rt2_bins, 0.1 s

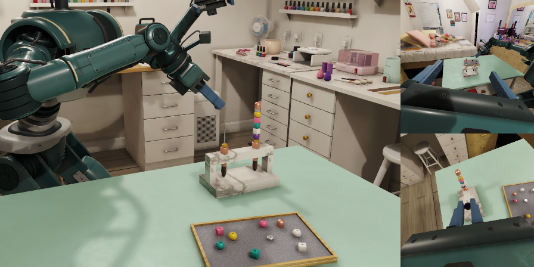R 501 -263 224, 65 28 -71, 40 -92 0, 15. L 450 288 421, 27 -96 -10, -94 -24 -22, 110. Base. Camera 569 -1219 470, -11 94 -32, 99 11 0

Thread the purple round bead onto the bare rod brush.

0 132 131 128 128 128 128 228 128 128 128 128 128 128 0 128 128 128
